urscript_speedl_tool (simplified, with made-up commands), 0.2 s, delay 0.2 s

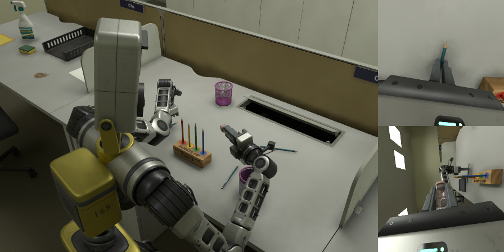R 109 803 1049, -47 0 88, 17 98 9, 21. L -131 1026 1404, 0 100 1, 62 0 -79, 6. Base. Camera 1053, -2 59 80, 100 4 0

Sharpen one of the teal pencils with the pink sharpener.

right: speedl(in_tool([0.000, 0.000, 0.000, 0.00, 0.00, 0.00]), a=5)
right: rq_move(227)
left: speedl(in_tool([0.029, -0.104, -0.130, 1.00, 0.40, -0.68]), a=5)
left: rq_move(254)
set_base([0.000, 0.000, 0.00])
